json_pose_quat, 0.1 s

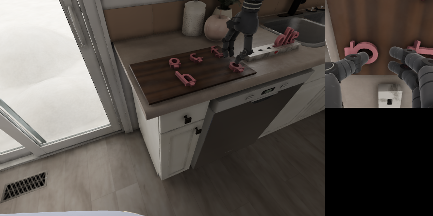R 840 -27 53, 0 0 -100, 76 65 0, 38, tips 0 -31 176, 15 29 178, -15 30 178. Base. Head 22 47. Camera 130 27 402, 63 26 -73, 37 -93 0
{"arm": {"position": [0.840, -0.027, 0.053], "rotation": [0.003, 0.420, 0.908, 0.000], "gripper": 0.038, "thumb": [0.000, -0.031, 0.176], "index": [0.015, 0.029, 0.178], "middle": [-0.015, 0.030, 0.178]}, "base": [0.000, 0.000, 0.000], "head": [0.383, 0.819]}

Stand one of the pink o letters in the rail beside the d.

{"arm": {"position": [0.840, -0.026, 0.051], "rotation": [0.002, 0.420, 0.908, 0.000], "gripper": 0.031, "thumb": [0.000, -0.027, 0.176], "index": [0.015, 0.025, 0.178], "middle": [-0.015, 0.025, 0.178]}}
